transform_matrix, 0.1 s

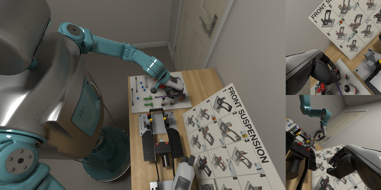R 529 -206 146, 35 44 -82, 29 78 55, 12, tips 15 33 124, 21 60 125, 4 60 125. L 515 124 101, 0 0 -100, -100 -3 0, 11, tips 15 -28 124, 16 -65 126, 6 -44 74. Base. Camera 405 -289 732, -6 55 -83, 100 3 -6
right matrix: -0.888 0.294 0.354 0.529 0.436 0.784 0.442 -0.206 -0.147 0.547 -0.824 0.146; gripper: 0.012; thumb: 0.015 0.033 0.124; index: 0.021 0.060 0.125; middle: 0.004 0.060 0.125
left matrix: 0.026 -1.000 -0.002 0.515 -1.000 -0.026 -0.003 0.124 0.003 0.002 -1.000 0.101; gripper: 0.011; thumb: 0.015 -0.028 0.124; index: 0.016 -0.065 0.126; middle: 0.006 -0.044 0.074
base: 0.000 0.000 0.000

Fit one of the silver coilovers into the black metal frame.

right matrix: -0.888 0.294 0.354 0.529 0.436 0.784 0.442 -0.206 -0.148 0.547 -0.824 0.146; index: 0.022 0.060 0.125
left matrix: 0.018 -1.000 -0.002 0.515 -1.000 -0.018 -0.003 0.125 0.003 0.002 -1.000 0.088; index: 0.015 -0.065 0.126; middle: 0.006 -0.044 0.073
